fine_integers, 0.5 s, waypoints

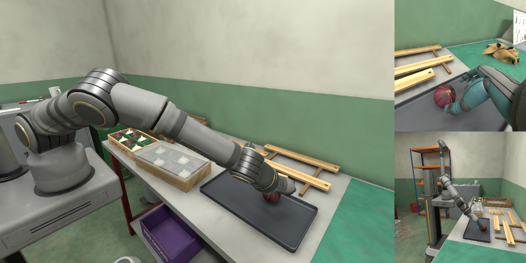R 498 -423 827, 45 38 -81, 55 -83 -8, 43, tips 12 2 105, 13 77 106, 5 37 62. Base. Camera 43 -596 1204, 62 69 -38, 73 -68 -4
49805,-42296,82726,-26587,-7575,-8284,4259,1235,184,10454,1256,7726,10576,522,3680,6198,0,0,0

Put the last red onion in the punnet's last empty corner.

51636,-40460,79604,-26558,-7735,-8364,4264,1246,150,10452,1261,7745,10574,524,3661,6155,-1,2,0
